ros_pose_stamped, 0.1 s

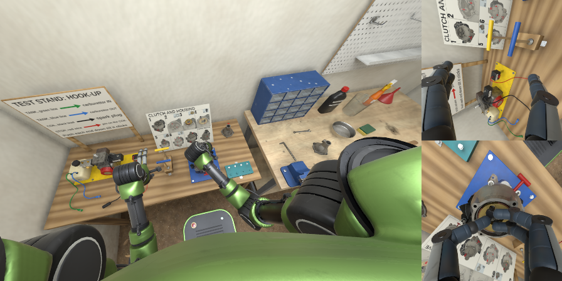R 460 -61 979, 5 -3 -100, -70 71 -6, 2, tips 0 -11 130, 12 11 131, -12 7 130. L 446 248 1077, 76 5 -64, -64 -5 -76, 126, tips 0 75 145, 12 -74 147, -12 -74 147. Base. Head -12 58. Camera 99 -14 1764, 52 -11 -85, -21 -98 0
right_pose: {position: {x: 0.4605, y: -0.0611, z: 0.9789}, orientation: {x: -0.379, y: 0.925, z: -0.023, w: 0.020}}
right_gripper: {position: 0.0024}
right_thumb: {thumb_x: 0.0000, thumb_y: -0.0106, thumb_z: 0.1301}
right_index: {index_x: 0.0115, index_y: 0.0109, index_z: 0.1307}
right_middle: {middle_x: -0.0115, middle_y: 0.0070, middle_z: 0.1298}
left_pose: {position: {x: 0.4465, y: 0.2476, z: 1.0769}, orientation: {x: -0.663, y: 0.619, z: -0.288, w: 0.308}}
left_gripper: {position: 0.1261}
left_thumb: {thumb_x: 0.0000, thumb_y: 0.0752, thumb_z: 0.1454}
left_index: {index_x: 0.0115, index_y: -0.0741, index_z: 0.1465}
left_middle: {middle_x: -0.0115, middle_y: -0.0741, middle_z: 0.1465}
base: {forward: 0.0000, left: 0.0000, turn_left: 0.000}
head: {pan: -0.208, tilt: 1.014}

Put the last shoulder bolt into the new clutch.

right_pose: {position: {x: 0.4606, y: -0.0607, z: 0.9783}, orientation: {x: -0.378, y: 0.924, z: -0.040, w: 0.029}}
right_gripper: {position: 0.0000}
right_thumb: {thumb_x: 0.0000, thumb_y: -0.0082, thumb_z: 0.1290}
right_index: {index_x: 0.0115, index_y: 0.0089, index_z: 0.1298}
right_middle: {middle_x: -0.0115, middle_y: 0.0070, middle_z: 0.1297}
left_pose: {position: {x: 0.4465, y: 0.2475, z: 1.0769}, orientation: {x: -0.663, y: 0.619, z: -0.287, w: 0.307}}
